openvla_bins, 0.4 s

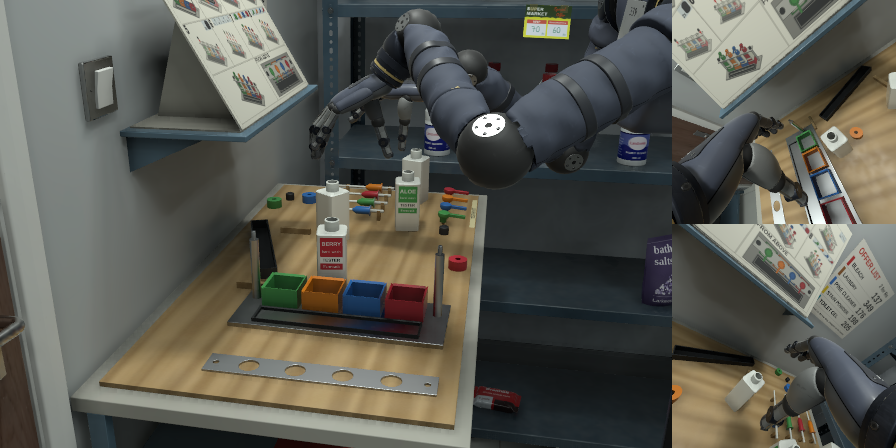R 86 -190 1477, -38 79 48, -83 -52 20, 96, tips 15 -12 123, 21 106 124, 4 106 125, -13 107 122, -28 104 102. L 29 -124 1220, 1 94 35, 99 4 -15, 96, tips 15 12 123, 21 -106 124, 4 -106 125, -13 -107 122, -28 -104 102. Base. Camera 610, -1 -94 -35

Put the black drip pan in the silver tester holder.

128 128 128 128 128 128 255 128 128 128 128 128 128 128 128 128 128 128 128 128 128 128 128 128 128 128 128 128 255 128 128 128 128 128 128 128 128 128 128 128 128 128 128 128 128 128 82
